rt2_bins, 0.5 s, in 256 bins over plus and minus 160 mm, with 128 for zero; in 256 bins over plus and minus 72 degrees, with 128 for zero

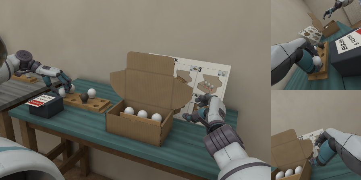R 816 -257 172, 52 75 -42, 83 -32 46, 60, tips 21 18 153, 30 98 155, 6 98 154. L 856 459 63, 26 -33 -90, -35 84 -41, 35, tips 21 -29 153, 34 -86 155, 9 -85 154. Base. Camera 23 -446 561, 81 45 -38, 49 -87 3

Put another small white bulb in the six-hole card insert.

0 128 128 128 128 128 128 127 128 128 128 128 128 128 128 128 128 128 128 167 128 128 128 210 128 128 128 128 128 128 128 128 128 128 128 128
